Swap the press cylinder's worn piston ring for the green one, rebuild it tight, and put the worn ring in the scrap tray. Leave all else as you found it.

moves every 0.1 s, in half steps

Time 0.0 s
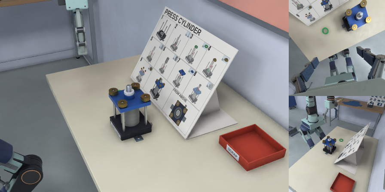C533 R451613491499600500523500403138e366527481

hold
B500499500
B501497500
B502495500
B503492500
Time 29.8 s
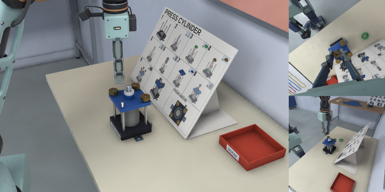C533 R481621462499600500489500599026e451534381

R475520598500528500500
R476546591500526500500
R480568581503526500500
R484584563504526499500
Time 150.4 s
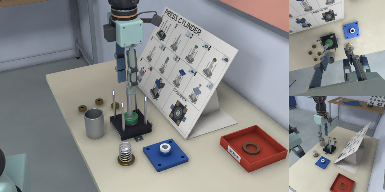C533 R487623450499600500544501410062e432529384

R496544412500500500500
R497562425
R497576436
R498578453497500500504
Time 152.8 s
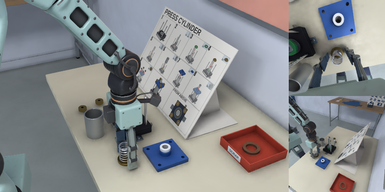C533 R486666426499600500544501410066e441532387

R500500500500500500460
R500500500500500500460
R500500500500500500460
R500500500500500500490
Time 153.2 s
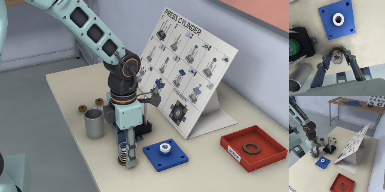C533 R486666426499600500544500410048e441532387

R500500500500500500490
R500500500500500500490
hold
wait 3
R500484500
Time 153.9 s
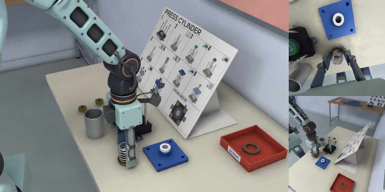C533 R486666426499600500544500410047e441532387

R500464500
R500436503
R499414507
R500400514
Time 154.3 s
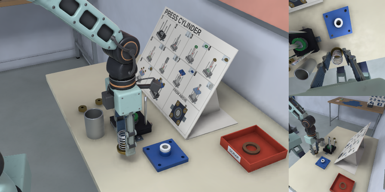C533 R486653427499600500544500410047e433529382

R502398524
R502402535
R504406548
R504418565
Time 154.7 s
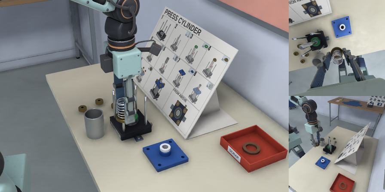C533 R487632434499600500544500410047e428527379

R504432579
R504456590
R505476599
R504498588
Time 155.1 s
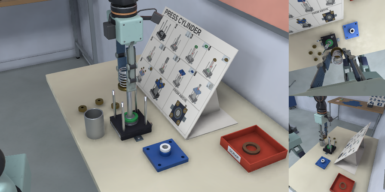C533 R487621453499600499544500410047e434530387

R503512569e525516546
R502520541
R500522517
R500514503
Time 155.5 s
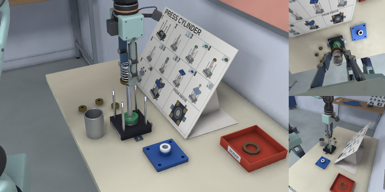C533 R488625463499600499544500410047e438532394

hold
hold
hold
R501506499
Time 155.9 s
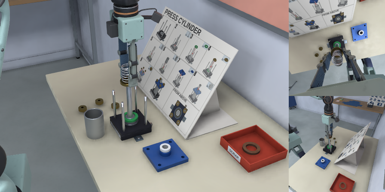C533 R488625463499600500544500410047e438532394

R501514499
R501516499
R501512499
R500512500
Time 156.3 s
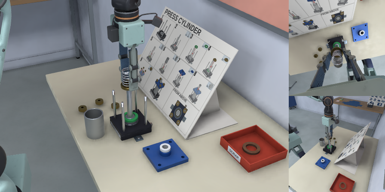C533 R488629463499600500544500410047e439533395

R500514500
R500510500
hold
hold
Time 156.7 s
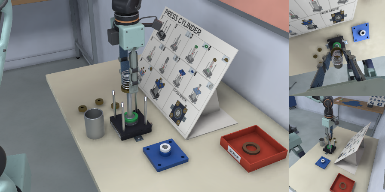C533 R488631463499600500544500410047e439533395

R500512500
R500528500
R500550500
R500566500
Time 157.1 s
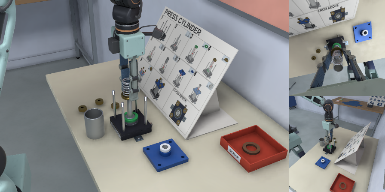C533 R488637463499600500544500410047e441534397

R500572500
R500568500
R499552499
R500536500
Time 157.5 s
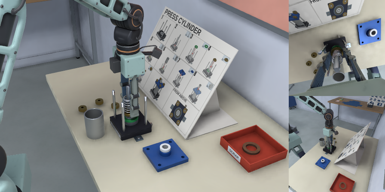C533 R488652463499600500544500410047e445537401

R500524500
R500516500
hold
hold
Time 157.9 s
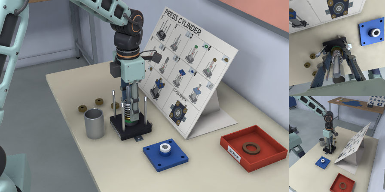C533 R488655463499600500544500410047e446537402

R500502500500500500514
hold
hold
hold
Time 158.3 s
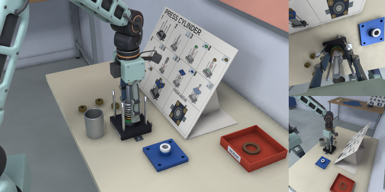C533 R488655463499600500544500410062e446538402

R500498500
R500484500
R500464500
R500438500
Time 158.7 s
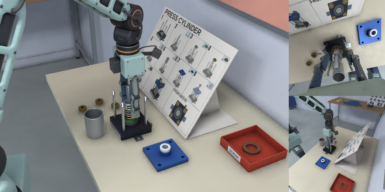C533 R488650463499600500544500410062e444537401

R500418500
R500410500
R499418499
R489438497
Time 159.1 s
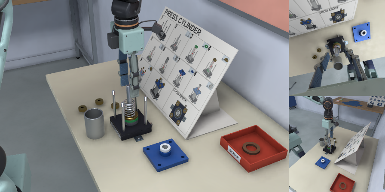C533 R487631463499600500544500410062e440533395

R473460493
R446484487
R423506479499502501514
R413528478
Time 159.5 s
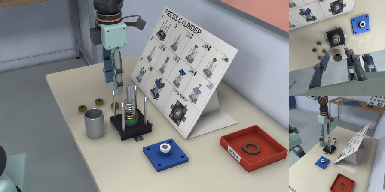C533 R474630459499600500543500410067e433530389

R415546479
R433558483
R456560488
R477550495
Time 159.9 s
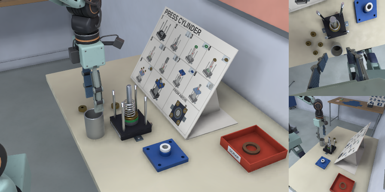C533 R462642456499600499543500410076e428529386

R491534497
R499518499500498500500
hold
R500500500500500500500
hold
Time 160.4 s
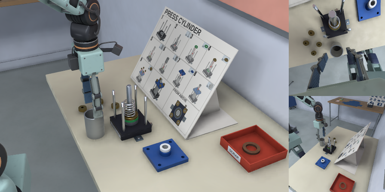C533 R461645455499600499544500410076e429529388

R500500500
R497510500
R497518500
R499518501
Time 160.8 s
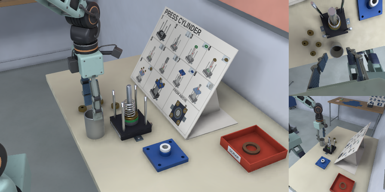C533 R461648456499600499544500410076e430529389

R501512501
R500518500
R500526500
R500524500
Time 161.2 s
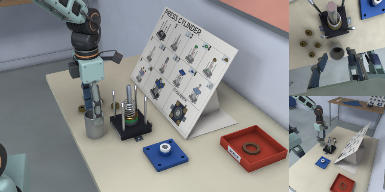C533 R461652456499600499544500410076e431530391

R500518500
hold
hold
R500498500500500500460
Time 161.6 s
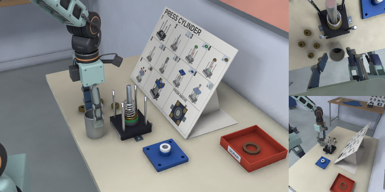C533 R461654456499600499544500410076e432530392

R500500500500500500460
R500500500500500500460
R501500499500500500460
R500500500500500500460
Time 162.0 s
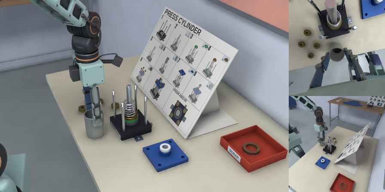C533 R461654456499600499544500410056e432530392

R500500500500500500490
R500500500500500500490
R500500500500500500490
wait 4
R500484500
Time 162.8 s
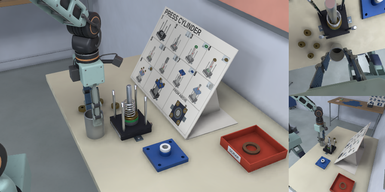C533 R461654456499600499544500410056e432530392

R500466500
R503440500
R504422501
R507406501
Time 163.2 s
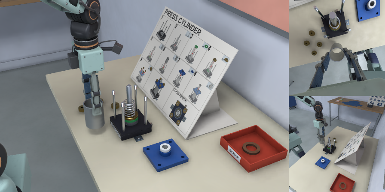C533 R461644456499600499544500410056e428529387

R513404504
R523404505
R534404508
R547414512
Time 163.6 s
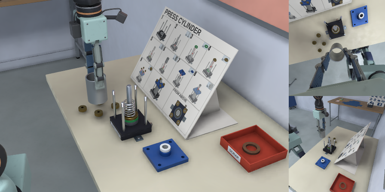C533 R466620457499600499544500410056e426528382

R560426516
R573450520
R575476520
R568502519
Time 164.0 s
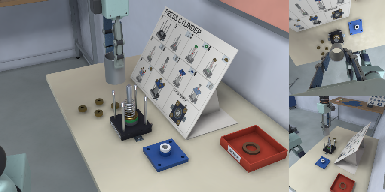C533 R481609461498600499544500410056e433530389

R551522513
R526540508
R507554504
R500574500
